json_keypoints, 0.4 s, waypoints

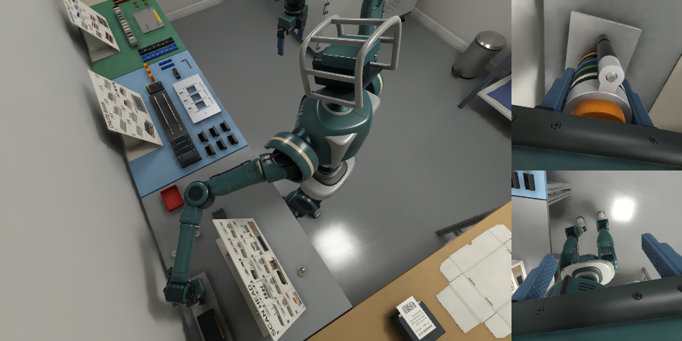R 324 -138 1352, 0 0 -100, 0 -100 0, 110. L 60 749 950, 0 0 -100, -37 -93 0, 56. Base. Camera -155 575 2004, 32 -31 -90, -76 -65 -5
{"right": {"points": [323.8, -138.0, 1471.7, 323.9, -72.9, 1351.8, 323.9, -202.9, 1351.7]}, "left": {"points": [60.6, 748.8, 1069.5, 46.6, 713.5, 949.5, 74.3, 784.1, 949.5]}, "base": [0.0, 0.0, 0.000]}

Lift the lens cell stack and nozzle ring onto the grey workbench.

{"right": {"points": [323.6, -138.7, 1471.7, 323.7, -73.6, 1351.8, 323.6, -203.6, 1351.6]}, "left": {"points": [69.5, 742.3, 1165.3, 57.8, 712.5, 1045.3, 81.2, 772.2, 1045.4]}, "base": [0.1, 0.0, 0.000]}
